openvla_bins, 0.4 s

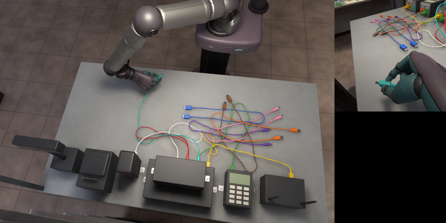R -45 -168 1267, 60 -15 78, 66 64 -39, 0, tips 18 36 124, 16 58 125, 6 45 63, -10 42 56, -22 41 51. Base. Camera 1950, -7 -40 -91

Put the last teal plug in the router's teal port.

181 165 104 132 157 193 0 128 129 128 128 126 127 128 128 128 128 128 128 128 128 128 128 128 128
